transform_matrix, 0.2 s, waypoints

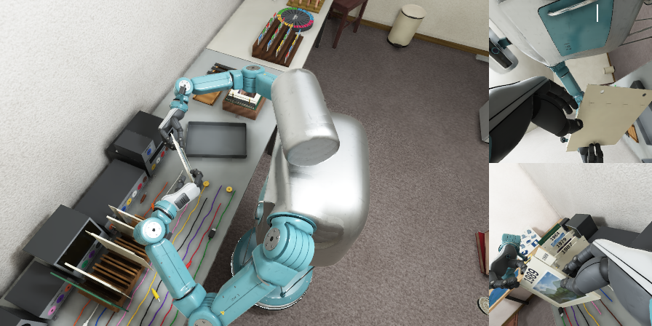R 469 -80 292, -63 72 -30, 78 57 -27, 0, tips 14 37 124, 23 52 126, 6 53 124. L 386 44 313, 32 -86 -39, 81 46 -36, 20, tips 15 -29 124, 24 -64 125, 7 -64 125. Base. Camera 150 475 1110, 8 -55 -83, -98 -22 5
right matrix: 0.025 0.777 -0.629 0.469 0.407 0.567 0.716 -0.080 0.913 -0.274 -0.302 0.292; gripper: 0.000; thumb: 0.014 0.037 0.124; index: 0.023 0.052 0.126; middle: 0.006 0.053 0.124
left matrix: -0.489 0.812 0.317 0.386 0.204 0.460 -0.864 0.044 -0.848 -0.358 -0.391 0.313; gripper: 0.020; thumb: 0.015 -0.029 0.124; index: 0.024 -0.064 0.125; middle: 0.007 -0.064 0.125
base: 0.000 0.000 0.000

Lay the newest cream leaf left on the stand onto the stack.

right matrix: 0.026 0.776 -0.630 0.469 0.406 0.568 0.716 -0.080 0.914 -0.274 -0.300 0.292; thumb: 0.017 0.055 0.118; index: 0.021 0.042 0.122; middle: 0.006 0.048 0.121
left matrix: -0.489 0.812 0.317 0.383 0.204 0.460 -0.864 0.052 -0.848 -0.358 -0.391 0.316
